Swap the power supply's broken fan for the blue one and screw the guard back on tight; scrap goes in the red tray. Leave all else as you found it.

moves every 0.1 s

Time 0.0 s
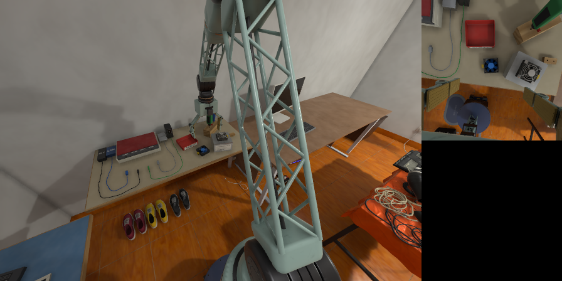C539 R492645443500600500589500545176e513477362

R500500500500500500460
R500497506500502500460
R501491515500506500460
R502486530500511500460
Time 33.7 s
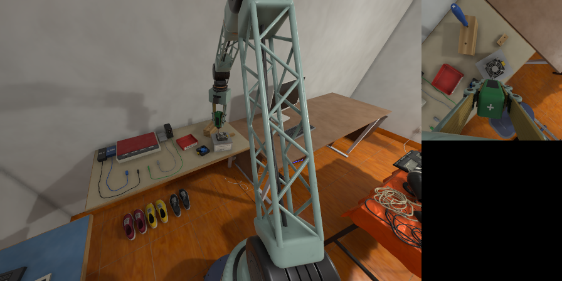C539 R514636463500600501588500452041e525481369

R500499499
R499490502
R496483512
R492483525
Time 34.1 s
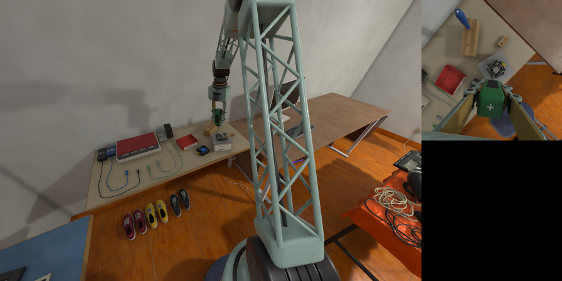C539 R512631466500600501588500453041e525480368

R487492539
R484500549
R482505555
R481510556
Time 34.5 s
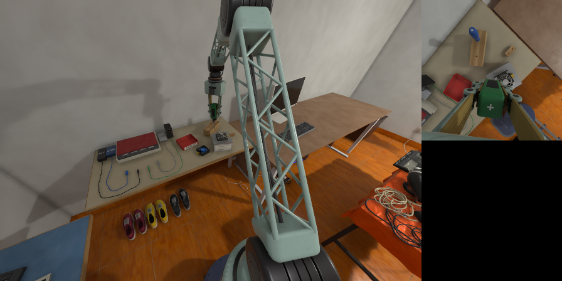C539 R507631484500600498588499453041e522493381

R481513556
R482516554
R483520550
R485522543
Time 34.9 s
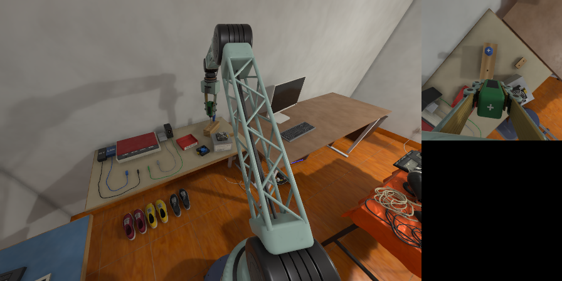C539 R499637506500600497588498453041e517515398

R490520529
R495515515
R499508507
R500503503
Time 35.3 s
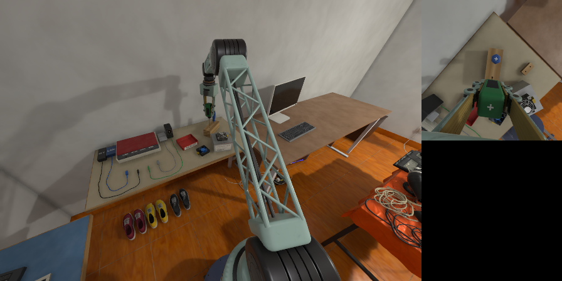C539 R497645515500600500588500453041e515526404

R500500501
hold
hold
hold
R500505500
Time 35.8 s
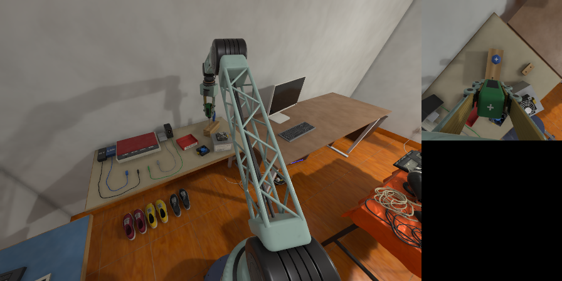C539 R497645515500600500588500453041e515525404

R500512500
R500516500
R500514500
R500514500
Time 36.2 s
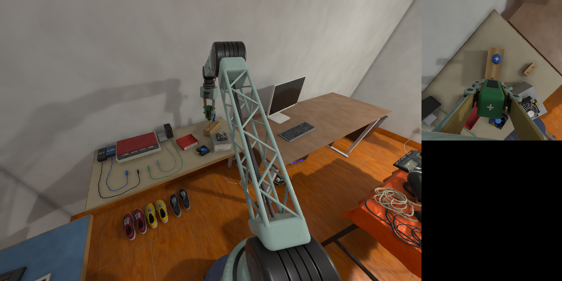C539 R497651515500600500588500453041e515528405

R500515500
R500515500
R500514500
R500514500
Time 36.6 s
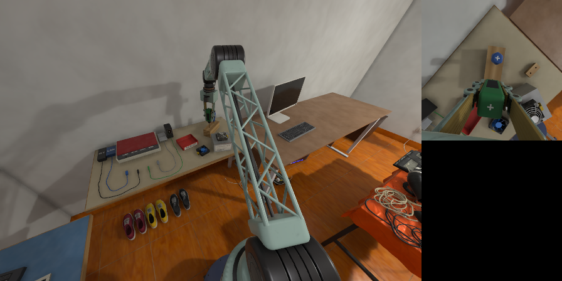C539 R497658515500600500588500453041e515531406

R500513500
R500512500
R499511500
R499506500
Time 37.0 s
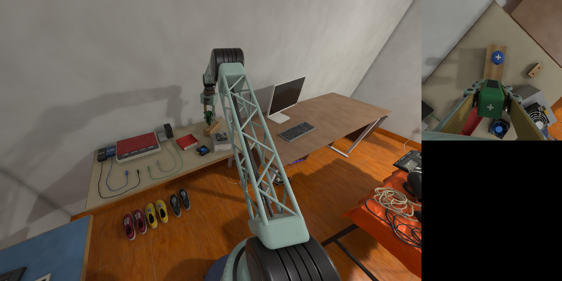C539 R497663515500600500588500453041e514533408

hold
R500500500
hold
R500501500500500500531
hold
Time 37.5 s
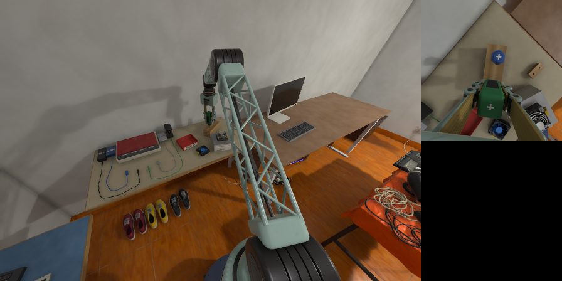C539 R497664515501600500588500453041e514534408

hold
R500500500
hold
hold
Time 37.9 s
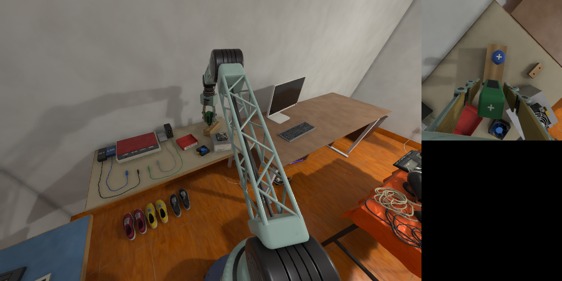C539 R497664515500600500588500453073e514534408

R500498500
R500486500
R500471500
R500454500
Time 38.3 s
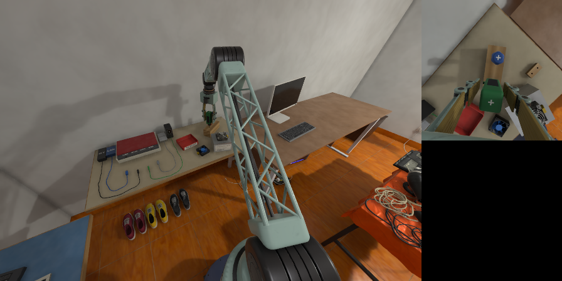C539 R497658515500600500588500453073e515531406

R500445500
R500443500
R501450497
R505466485499501500500
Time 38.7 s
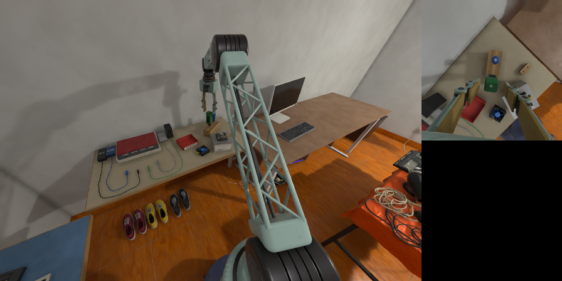C539 R497635515500600501588500453073e515521401

R509481471499502500500
R513497457499503500500
R516510449499503500500
R517519444499503500500
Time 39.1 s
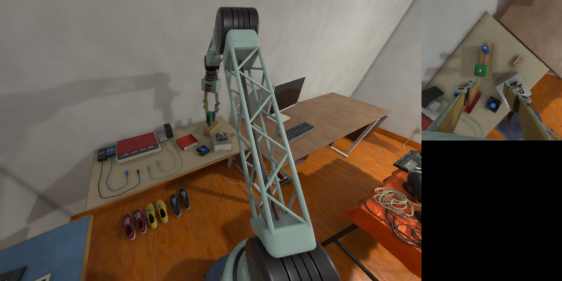C539 R502633498500600501586500449073e519503390

R517524443499504500500
R516529445498504500500
R516532447498503500500
R515534452498503499500
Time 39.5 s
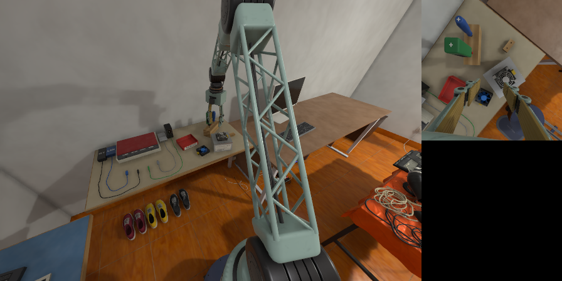C539 R508643477500600502584502445073e522490379

R513534457498503499500
R509529472
R505521484
R502512493
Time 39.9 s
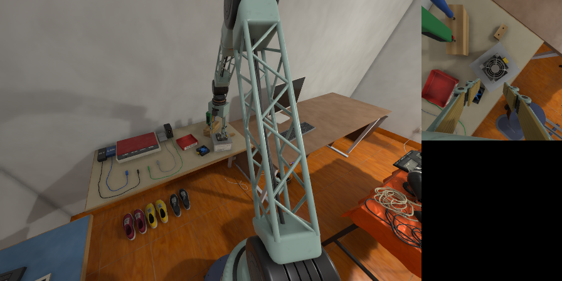C539 R513657461500600502582501443073e524489378

R501507497498501500500
hold
R500501500
hold
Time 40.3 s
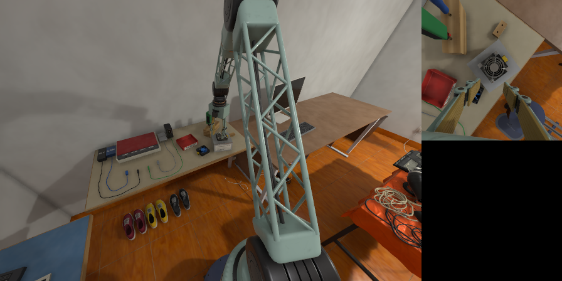C539 R513659461500600500581500442073e524490379

hold
hold
R500507500500499500460
R500513500500499500460
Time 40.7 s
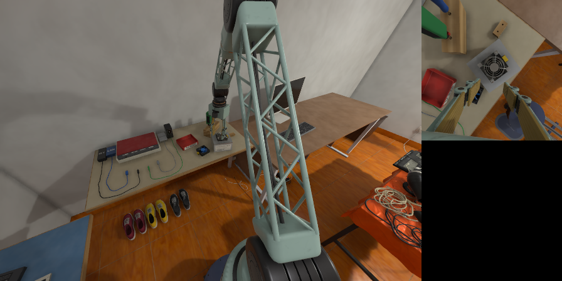C539 R513661461500600500582500443071e524491379

R500515500500500500460
R500510500500500500460
R500505500500500500466
hold
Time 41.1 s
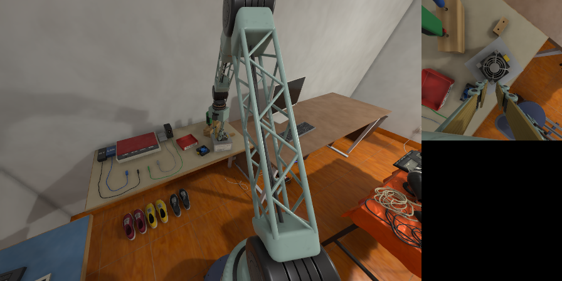C539 R513665460500600500582500443020e523493382

hold
hold
hold
R500500500500500500482
hold
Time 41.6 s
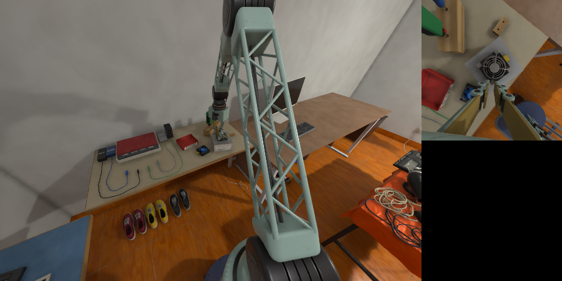C539 R513665460500600500582500443010e523493382

hold
hold
R500492500
R500478500
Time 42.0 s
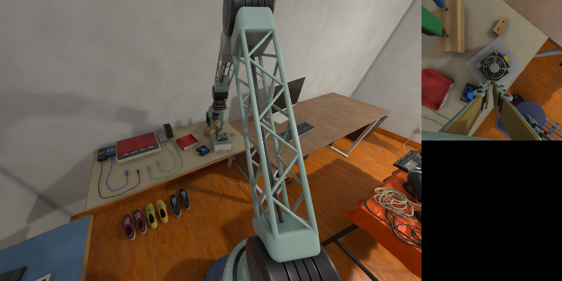C539 R513664460500600500582500443008e523493381

R500467499
R500465499
R510473515
R528483542
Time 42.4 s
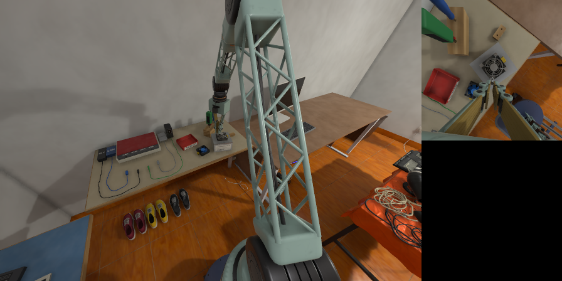C539 R513651461500600501582500443008e525486375

R540499561
R541512562
R537522555
R534531551
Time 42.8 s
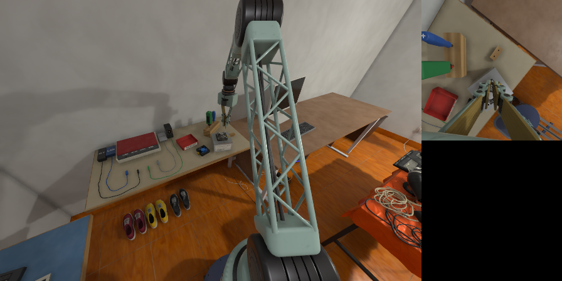C539 R530652486499600496582499443008e535503391

R529541544
R523549534
R516546523
R508535512504500499500
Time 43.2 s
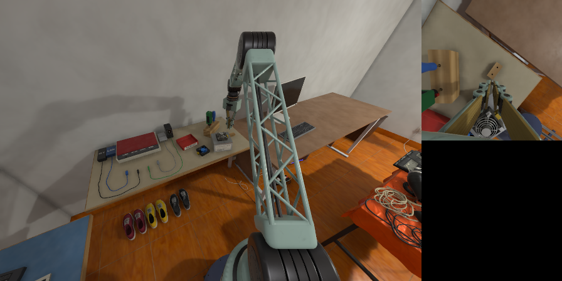C539 R540670501499600497582499442008e540522403

R503521504
R501512500
R500507500
hold
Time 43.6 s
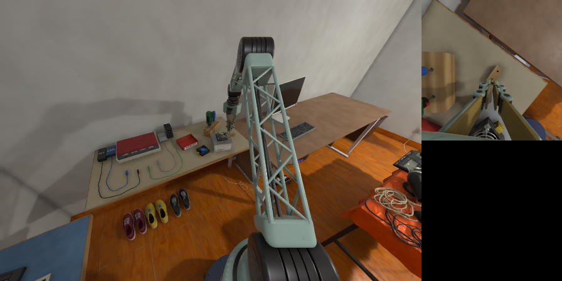C539 R541676502500600500582500442008e540524405

hold
hold
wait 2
R500501500
R501503500
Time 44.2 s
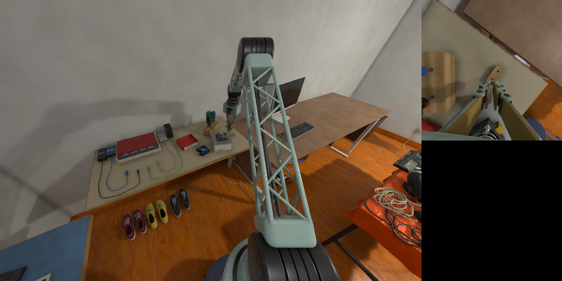C539 R541677502500600500582500442008e540524405

R501505500
R500505501
R500504501
R500504500
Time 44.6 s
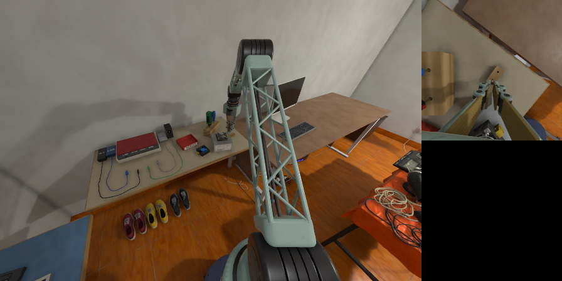C539 R541679502500600500582500442008e540526406

R500505500
R500505500
R500505500
R500504499
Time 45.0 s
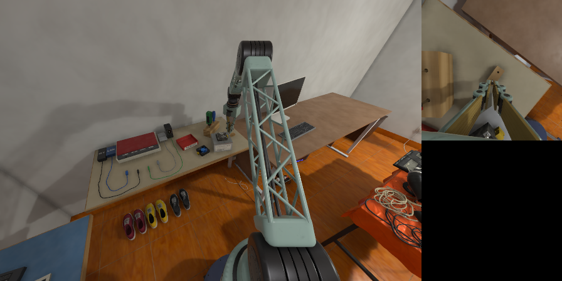C539 R541681502500600500582500442008e540527407

R500504500
R500504500
R500505500
R500505500
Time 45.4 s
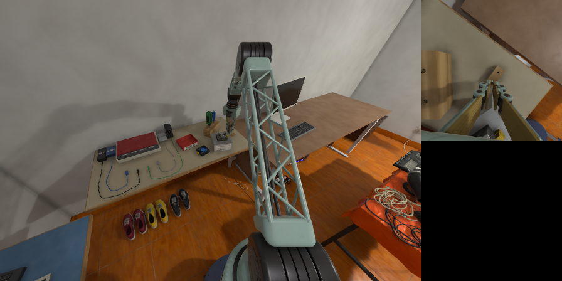C539 R541683502500600500582500442008e540528407

R500505500
R500505500
R500505500
R500505500
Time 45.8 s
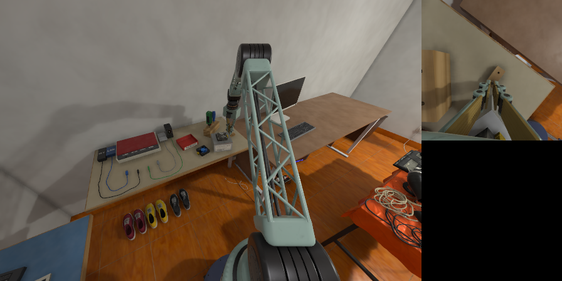C539 R541685502500600500582500442008e540529408

R500504500
hold
hold
hold
R500500500500500500510
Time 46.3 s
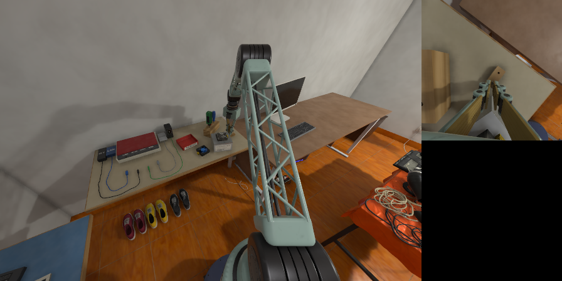C539 R541686502500600500582500442008e540530408

hold
hold
hold
R500494500
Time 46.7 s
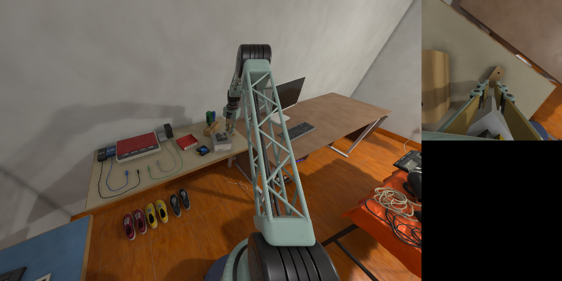C539 R541686502500600500582500442018e540530408

R500483500
R497469496
R493459489
R487455481
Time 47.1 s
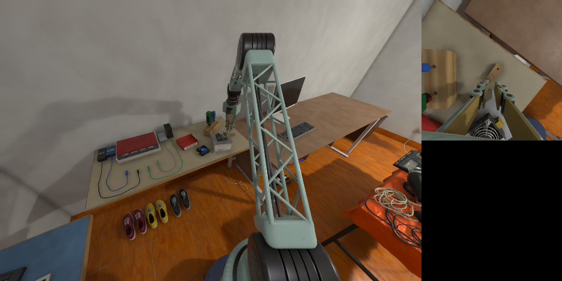C539 R539672499500600501582501442018e540521403

R483455473
R480463469
R480472469
R484486476
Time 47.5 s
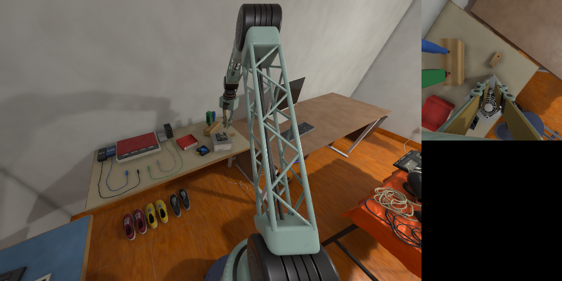C539 R531658487500600502582501443019e535504392

R490499484
R495506491
R498506497
R499502499
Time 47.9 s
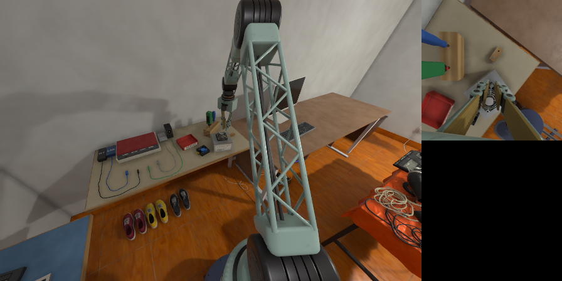C539 R529659483500600501582500443018e533502390

hold
hold
hold
R500507499
R499513499
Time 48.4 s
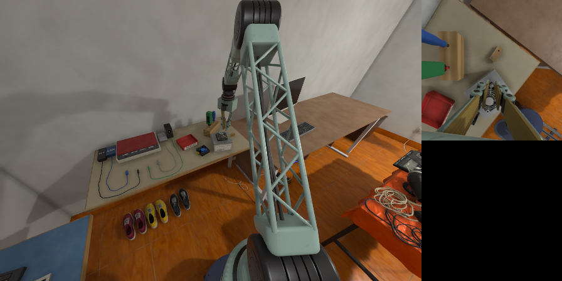C539 R529660483500600500582500443019e533503391

R499515500
R500510500
R500504500
R500501500
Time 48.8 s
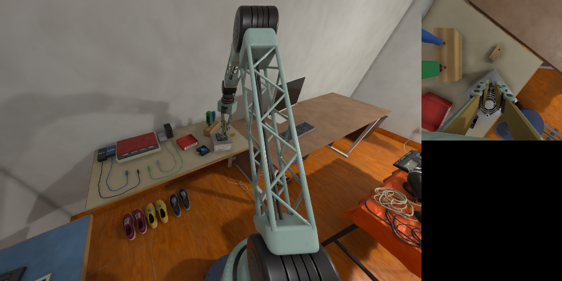C539 R529665483500600500582500442018e533505392

hold
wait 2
R500500500500500500482
hold
hold
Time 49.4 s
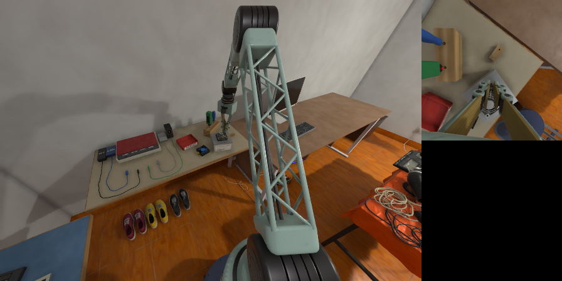C539 R529665483500600500582500443008e533505392

hold
R500493500
R500480500
R500471500
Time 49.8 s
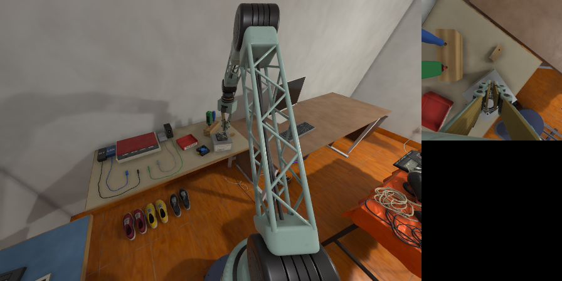C539 R529663483500600500582500442008e533503390

R500472500
R508485510
R523500527
R535518540
